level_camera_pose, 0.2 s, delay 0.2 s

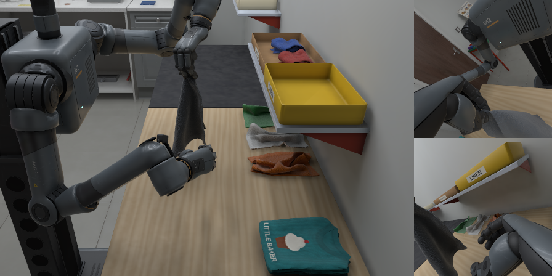R -37 584 895, -25 41 87, 96 0 28, 36, tips 17 20 124, 26 72 125, 6 73 125, -15 73 121. L -55 419 1082, 10 99 -9, 63 0 78, 0, tips 15 -44 121, 24 -55 124, 6 -54 124, -13 -49 121. Base. Camera 782, 0 51 86, 100 0 0
R491646474475541587596500528036t500500500i500500500m500500500r500500500 L486605521510599491563500578000t500500500i500500500m500500500r500500500 B500500500

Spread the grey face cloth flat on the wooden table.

R491645476472540587595500531036 L485604521508599489582500557000t507470483i498520490m500511495
